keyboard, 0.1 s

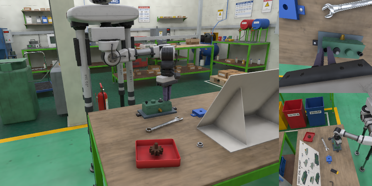R 132 342 942, 0 100 0, -77 0 -63, 12. Base. Camera 414, -1 31 95, 100 3 0

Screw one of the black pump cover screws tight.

> e10 z14
